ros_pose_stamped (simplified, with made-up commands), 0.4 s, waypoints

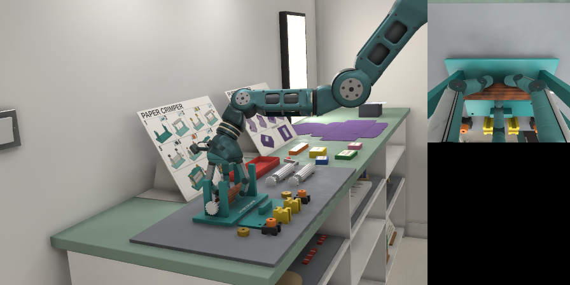R 599 -48 912, 0 0 -100, -84 -55 0, 31, tips 0 -21 151, 18 11 151, -25 15 153. Base. Camera 560 1089 1277, 6 -98 -19, -100 -4 -7
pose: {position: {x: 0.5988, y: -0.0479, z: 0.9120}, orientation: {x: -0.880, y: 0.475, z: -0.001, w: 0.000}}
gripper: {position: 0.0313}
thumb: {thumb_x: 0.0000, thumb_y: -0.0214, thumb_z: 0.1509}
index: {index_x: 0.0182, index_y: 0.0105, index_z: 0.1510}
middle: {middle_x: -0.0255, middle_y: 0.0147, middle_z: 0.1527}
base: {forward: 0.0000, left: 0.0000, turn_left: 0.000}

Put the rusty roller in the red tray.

pose: {position: {x: 0.5977, y: -0.0472, z: 0.9284}, orientation: {x: -0.880, y: 0.475, z: -0.001, w: 0.000}}
gripper: {position: 0.0139}
thumb: {thumb_x: 0.0000, thumb_y: -0.0138, thumb_z: 0.1475}
index: {index_x: 0.0056, index_y: 0.0035, index_z: 0.1448}
middle: {middle_x: -0.0065, middle_y: 0.0037, middle_z: 0.1447}
